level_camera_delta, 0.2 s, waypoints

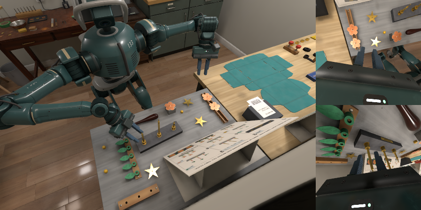R -102 609 297, 59 79 -18, 36 -6 93, 34. L 207 502 584, -1 93 -35, -100 0 2, 22. Base. Camera 694, -2 79 61, 100 2 0

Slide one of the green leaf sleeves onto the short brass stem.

R483491503525526500501 L500500500
